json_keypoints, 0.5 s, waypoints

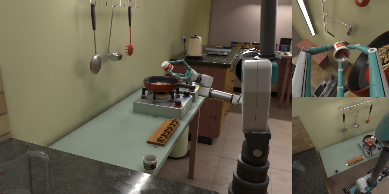R 482 -461 1045, 74 57 36, 29 21 -93, 46, tips 0 -29 199, 25 16 199, -26 15 199. Camera 142 1017 1357, 29 -90 -31, -95 -31 1
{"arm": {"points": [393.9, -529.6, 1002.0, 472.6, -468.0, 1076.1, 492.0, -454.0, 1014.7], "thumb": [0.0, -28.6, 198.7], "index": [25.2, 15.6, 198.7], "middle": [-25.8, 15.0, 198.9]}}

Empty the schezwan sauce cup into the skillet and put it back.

{"arm": {"points": [393.8, -530.1, 1001.7, 474.9, -466.8, 1068.6, 489.8, -456.0, 1020.7], "thumb": [0.0, -19.1, 196.4], "index": [12.2, 7.7, 194.7], "middle": [-10.8, 8.0, 194.9]}}
